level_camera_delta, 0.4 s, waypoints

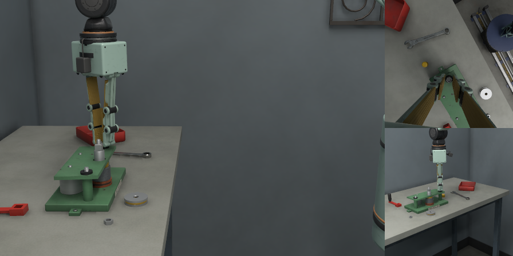R -229 327 1204, 0 100 0, 78 0 -63, 26. Base. Camera 440, 0 25 97, 100 0 0

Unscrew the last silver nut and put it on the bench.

R501500500500511500500 B500500500
